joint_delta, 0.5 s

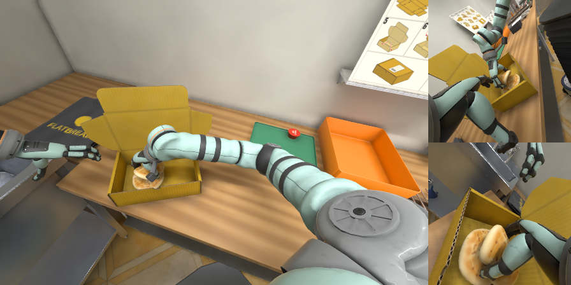R joints 52 36 -47 104 64 -84 54, 510 -52 875, 0 0 -100, 82 57 0, 58, tips 13 -1 104, 18 68 105, 4 70 106. L joints 64 42 -37 77 129 -99 -26, 542 119 967, -1 -8 -100, 8 99 -8, 81, tips 13 31 89, 18 -110 90, 4 -110 91. Torso joints 245. Base. Head -32 40. Camera 131 -45 1372, 56 -41 -72, -52 -85 7

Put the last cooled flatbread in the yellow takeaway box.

R491494495492482515491485t500504500i500499500m500497500 L500500500499500500500500t500500500i500500500m500500500 B500500500
